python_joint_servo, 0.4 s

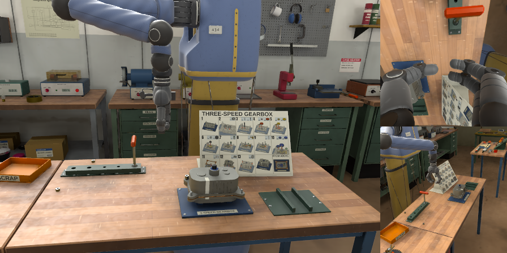R joints 92 55 -106 121 -77 -7 -22, 615 -308 196, 1 0 -100, -100 5 -1, 22, tips 0 -23 159, 15 22 160, -15 21 160. Torso joints 913. Base. Camera 1659 -273 552, -95 6 -31, 6 100 2
arm.servo_j([1.600, 0.961, -1.851, 2.117, -1.338, -0.127, -0.381])
arm.gripper.move(0.022)
arm.move_thumb(0.000, -0.023, 0.159)
arm.move_index(0.015, 0.022, 0.160)
arm.move_middle(-0.015, 0.021, 0.160)
torso.move(0.913)
base.move(0.000, 0.000, 0.000)

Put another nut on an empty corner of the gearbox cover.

arm.servo_j([1.554, 1.185, -1.846, 2.143, -1.330, -0.169, -0.255])
arm.move_middle(-0.015, 0.020, 0.160)
torso.move(0.917)
